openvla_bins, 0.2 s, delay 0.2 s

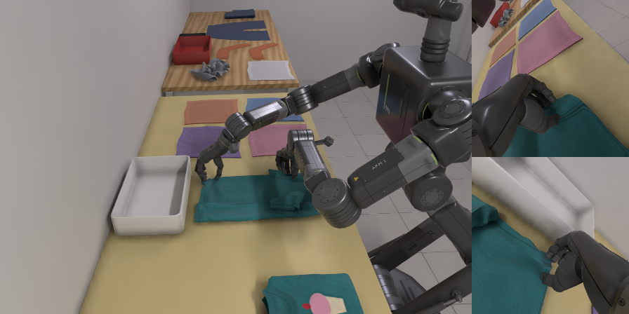R -90 72 1392, 3 84 54, -100 4 -1, 28, tips 15 25 124, 21 68 125, 4 68 126, -12 68 122, -27 70 109. L 204 57 1397, 3 85 53, 16 52 -84, 22, tips 15 -29 124, 21 -65 126, 4 -65 126, -13 -66 122, -28 -68 109. Base. Camera 823, -3 -85 -53

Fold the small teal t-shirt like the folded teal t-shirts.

128 131 130 128 128 128 73 128 128 128 128 128 128 128 128 128 128 128 128 128 128 128 128 131 130 128 128 128 58 128 128 128 128 128 128 128 128 128 128 128 128 128 128 128 128 128 128
